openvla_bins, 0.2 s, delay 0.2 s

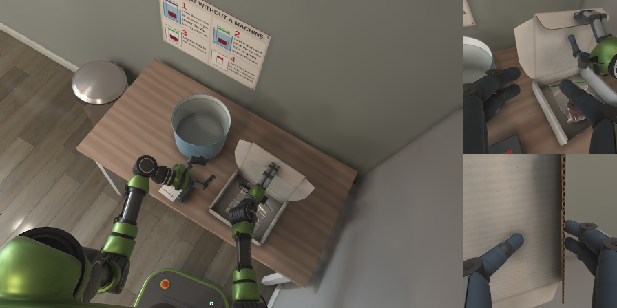R 158 64 1348, 56 -78 29, 6 -31 -95, 47, tips 0 -28 145, 12 36 147, -12 36 147. L -89 60 1282, 75 -21 62, 47 83 -29, 47, tips 0 33 145, 12 -31 146, -12 -31 146. Base. Camera 1481, 11 -38 -92

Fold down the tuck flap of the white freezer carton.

128 128 128 128 128 128 73 128 128 128 128 126 128 128 127 128 128 128 128 128 128 128 96 128 128 128 128 128 128 128 128 128 128 128 128
